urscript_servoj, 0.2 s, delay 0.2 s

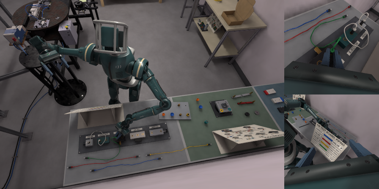R joints 62 79 -8 116 -49 87 -35, 329 -262 1362, 35 74 -57, 93 -19 32, 110. L joints 66 56 -97 108 26 -36 59, 526 189 924, 66 -30 -69, -42 -91 -1, 12. Torso joints 481. Base. Camera 690 444 2099, -46 -15 -88, -36 93 3
servoj([1.0852, 1.3750, -0.1368, 2.0195, -0.8522, 1.5260, -0.6192]) # right
rq_move(0) # right
servoj([1.1574, 0.9793, -1.6888, 1.8890, 0.4560, -0.6230, 1.0360]) # left
rq_move(227) # left
set_torso([0.481])
set_base([0.000, 0.000, 0.0000])

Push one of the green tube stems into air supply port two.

servoj([1.1076, 1.3579, -0.1539, 2.0141, -0.8645, 1.5354, -0.6094]) # right
servoj([1.1276, 0.9678, -1.6959, 1.8605, 0.4411, -0.6118, 1.0414]) # left
rq_move(254) # left
set_torso([0.480])
set_base([0.000, 0.000, -0.0005])
